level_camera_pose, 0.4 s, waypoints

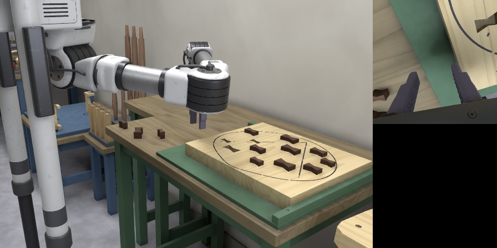R 38 393 1158, 0 100 0, 46 0 -89, 49. Base. Camera 485, 0 33 95, 100 0 0
R510598540500600500546500411049 B500500500

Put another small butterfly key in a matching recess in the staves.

R481601564500600500536500407046
